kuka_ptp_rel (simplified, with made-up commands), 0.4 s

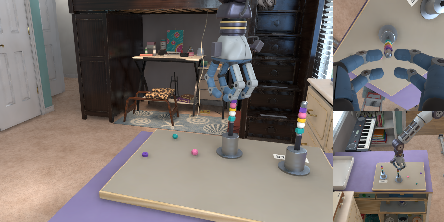R joints 0 63 62 0 54 76, 920 3 168, 1 0 -100, 24 -97 0, 18, tips 18 -17 131, 18 17 131, -18 17 131, -18 -17 130. Torso joints 551. Base. Camera 631 -570 334, 22 93 -30, 97 -23 0

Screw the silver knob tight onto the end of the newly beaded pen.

PTP_REL {A1 0.86, A2 1.89, A3 -4.24, A4 0.06, A5 2.78, A6 -49.21}
GRIP(17.7)
